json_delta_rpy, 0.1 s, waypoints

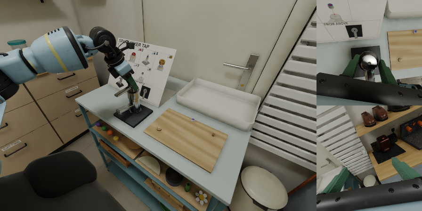R 380 -453 470, 93 -11 -35, -17 -98 -14, 110. L 555 468 162, 38 -11 -92, -30 -95 -1, 49. Base. Head 37 38. Camera 197 52 463, 63 48 -61, 61 -80 0

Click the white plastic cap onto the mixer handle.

{"right": {"position": {"x": -0.1, "y": -0.3, "z": 0.0}, "rotation": {"roll": 0.0, "pitch": 0.2, "yaw": 0.0}}, "left": {"position": {"x": 0.4, "y": -0.4, "z": 6.5}, "rotation": {"roll": 0.1, "pitch": 0.4, "yaw": -0.1}, "grip": 0.50}, "base": {"forward": 0.0, "left": -0.1, "turn_left": 0.0}, "head": {"pan": -0.5, "tilt": 0.0}}
